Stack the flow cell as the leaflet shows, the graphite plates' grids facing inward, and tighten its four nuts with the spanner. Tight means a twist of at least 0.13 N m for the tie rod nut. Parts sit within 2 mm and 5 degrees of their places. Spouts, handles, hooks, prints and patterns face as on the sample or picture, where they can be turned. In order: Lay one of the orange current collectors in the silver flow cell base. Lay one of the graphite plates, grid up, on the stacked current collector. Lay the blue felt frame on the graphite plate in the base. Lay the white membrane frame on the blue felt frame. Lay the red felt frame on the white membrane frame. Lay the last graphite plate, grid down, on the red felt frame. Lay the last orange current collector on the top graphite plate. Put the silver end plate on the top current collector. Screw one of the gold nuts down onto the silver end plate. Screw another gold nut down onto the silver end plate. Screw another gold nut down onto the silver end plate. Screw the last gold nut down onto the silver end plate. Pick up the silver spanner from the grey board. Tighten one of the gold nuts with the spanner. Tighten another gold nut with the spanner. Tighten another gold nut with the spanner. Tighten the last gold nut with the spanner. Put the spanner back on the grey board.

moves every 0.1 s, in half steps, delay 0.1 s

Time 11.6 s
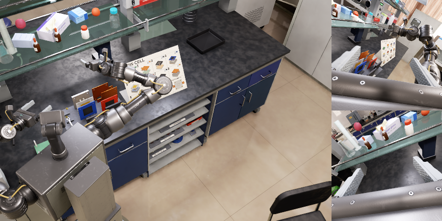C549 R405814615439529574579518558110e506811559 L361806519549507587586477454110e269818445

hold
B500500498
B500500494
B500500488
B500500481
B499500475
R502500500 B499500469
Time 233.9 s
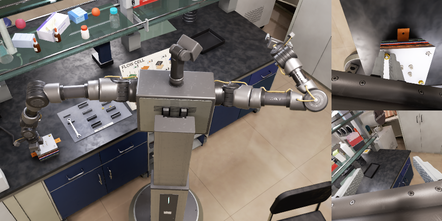C549 R660768609525529592594518469110e675765496 L332909517500600500484500599012e364783513

L502500500500620500500
L502500500500620500500
L502500500500620500500
L502500500500620500500e498502511
L502500500500622500500
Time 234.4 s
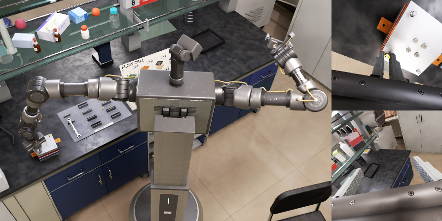C549 R660768609525529592594518469110e675765496 L332909517500600500576500566012e363783520

L502500500500620500500
L502500500500622500500
L502500500500622500500
L502500500498620500500
L502500500498620500500
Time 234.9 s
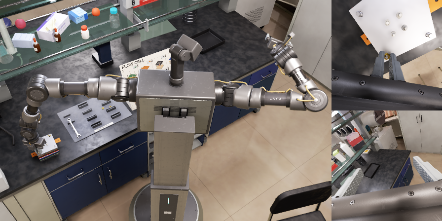C549 R660768609525529592594518469110e675765496 L332909517500600500595500470012e363783523

L502500500500622500500
L502500500500620498500
L502500500500612498500
L502500500500576500500
L500500500500534500500
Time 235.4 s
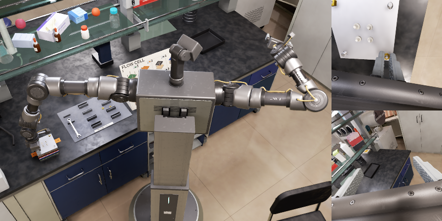C549 R660768609525529592594518469110e675765496 L332909517500600500529500404012e363783526

hold
hold
hold
L500500500500498500510
L500500500500490500509
L500500500500452500500e500500488
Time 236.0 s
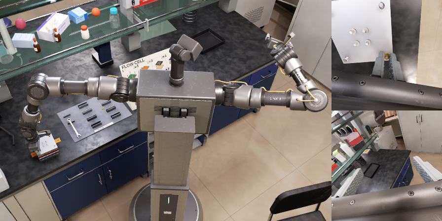C549 R660768609525529592594518469110e675765496 L333909517500600500522500403016e363783526

L500500500500410500500
L500500500500382500500
L500498498500374500500
L500498498500374500500
L500500500500376500500
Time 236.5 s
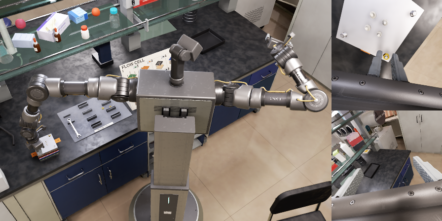C549 R660768609525529592594518469110e675765496 L333909517500600500580500440021e363783524

L500500500500376500500e501498485
L500500502500374500500
L500500500500374500500
L500500500500376500500
L500498498500376500500e502498479
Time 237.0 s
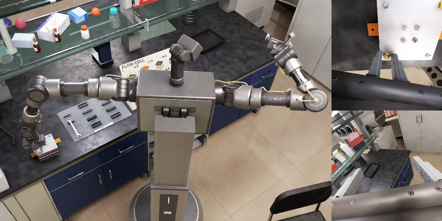C549 R660768609525529592594518469110e675765496 L333909517500600500592500539021e363783521

L500498500500376500500
L500500500500376500500
L500500500500374500500
L500500500500374500500e503504473
L500498500500374500500
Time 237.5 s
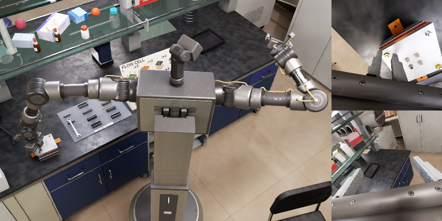C549 R660768609525529592594518469110e675765496 L333909517500600500512500599021e363783517

L500500502500374500500
L500498500500376498500e505508466
L500500500500376498500
L500500500500376500500
L500500500500374500500
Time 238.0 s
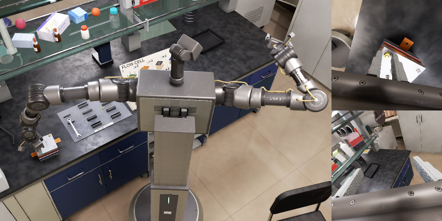C549 R660768609525529592594518469110e675765496 L333909517500600500420500560021e365784508

L500498500500374500500
L500498500500376500500e510522459
L500500500500380498497
L500500500500398498496
L500500500500426500500
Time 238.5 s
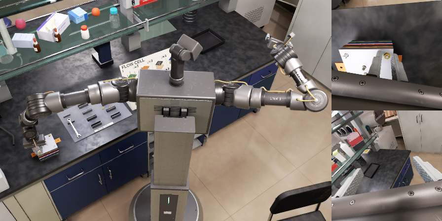C549 R660768609525529592594518469110e675765496 L333909517500600500408500461021e367789499

L500500500500458500497
L500500502500490500500
L500500500500542500497
L500500500500588500500
L500500500500616500500
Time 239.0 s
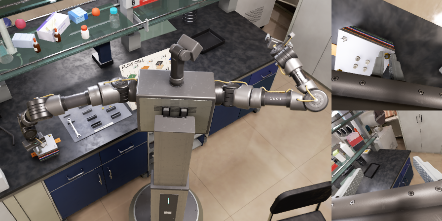C549 R660768609525529592594518469110e675765496 L332909517500600500421500438012e368791497

L500500500500620500500
L500500500500620500500
L500500500500620500500
L500500500500620502500
L500500500500622502500e494490530
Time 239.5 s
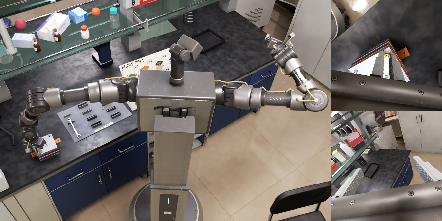C549 R660768609525529592594518469110e675765496 L332909517500600500405500532012e365785506

L500500500498620500500
L500500500498620500500
L500500500500622500500
L500500500500622500500
L500500500500622500500
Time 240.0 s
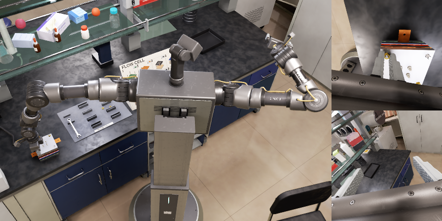C549 R660768609525529592594518469110e675765496 L332909517500600500477500597012e364783514

L500500500500620500500e499498515
L500500500500620500500
L500500500500620500500
L502500500500622500500
L502500500502622500500
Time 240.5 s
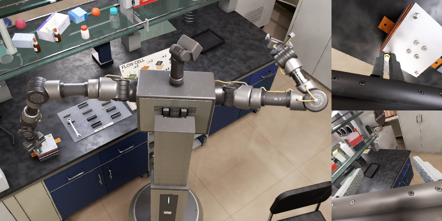C549 R660768609525529592594518469110e675765496 L332909517500600500570500571012e363783519

L502500500502620500500
L502500500500622500500
L502502500500622500500
L502502500500620500500
L502502500500620500500
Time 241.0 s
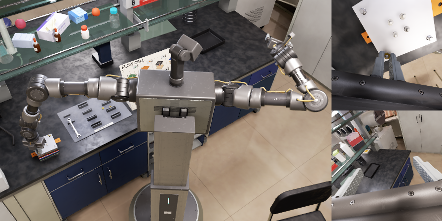C549 R660768609525529592594518469110e675765496 L332909517500600500597500478012e363783523

L502502500500620500500e500500502
L502502500500620500500
L502502500500614498500
L502502500500576498500
L502500500500534500500
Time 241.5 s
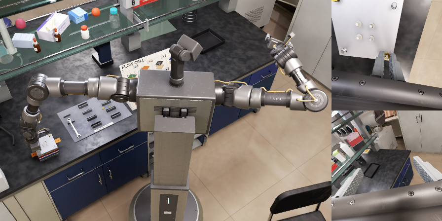C549 R660768609525529592594518469110e675766496 L332909517500600500534500406012e363783525

L502500500500506500500
hold
hold
L502500500500498500509
L502500500500490500500
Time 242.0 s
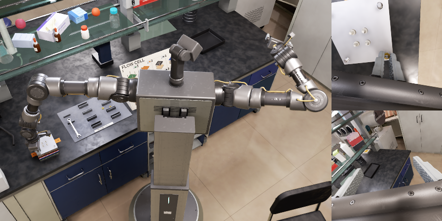C549 R660768609525529592594518469110e675766496 L332909517500600500519500402012e363783525

L502500500500450500500
L498500500500408500500
L498500500500380500500
L498500498500376498500
L500500498500376500500
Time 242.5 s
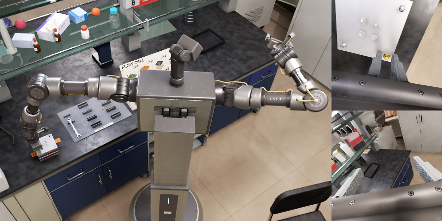C549 R660768609525529592594518469110e675766496 L333909517500600500564500423021e363783525

L500500500500374500500e501498484
L502500500500374500500
L500500502500376500500
L500500500500376500500
L500500500500376500500
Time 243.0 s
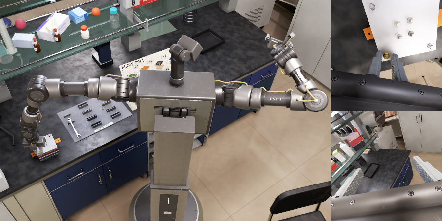C549 R660768609525529592594518469110e675766496 L333909517500600500599500517021e363783522

L500498500500374500500
L500498500500374500500
L500500500500374500500e500502498
L500500498500374498500
L500500500500376498500e499502506
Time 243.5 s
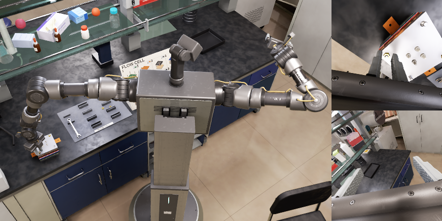C549 R660768609525529592594518469110e675766496 L333909517500600500534500594021e363783519

L500500502500376500500
L500500500500374500500e500500500
L500500500500374500500
L500500500500376500500
L500500500500376500500
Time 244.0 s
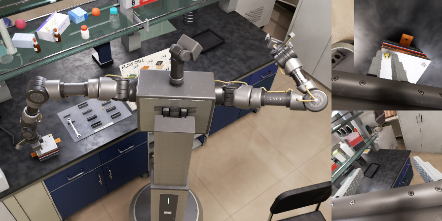C549 R660768609525529592594518469110e675766496 L332909516500600500436500577021e363783519

L500500498500374500500
L500500500500374500500
L500500500500376498500
L500500500500380498497
L500498500500398500496
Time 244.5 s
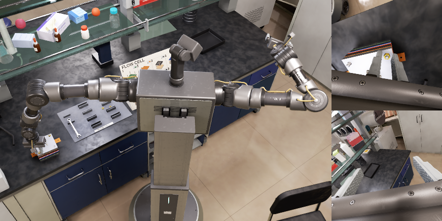C549 R660768609525529592594518469110e675766496 L333909517500600500401500483021e364783515

L500498500500424500500
L500500500500456500497
L500500500500488500500
L500500500500540500497
L500500500500588500500
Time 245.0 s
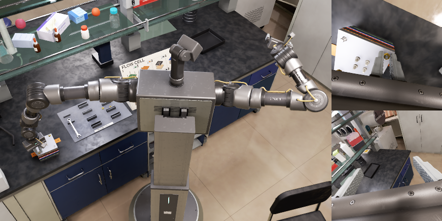C549 R660768609525529592594518469110e675766496 L333909517500600500425500434014e364784511

L500500500500614500497
L500500500500620500500
L500500500500620500500
L500500500500622500500
L500500500500620500500
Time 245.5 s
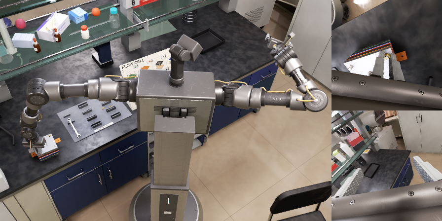C549 R660768609525529592594518469110e675766496 L332909517500600500401500513011e363783517

L502500500500620502500
L502500500500620502500
L502500500500620500500
L502500500500620500500e500500508
L502500500500620500500
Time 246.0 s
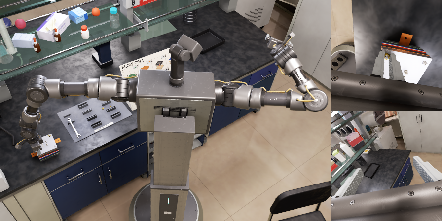C549 R660768609525529592594518469110e675766496 L332909517500600500458500591011e363783522

L502500500500620500500
L502500500500620500500
L502500500500620500500
L502500500500622500500
L502500500500622500500
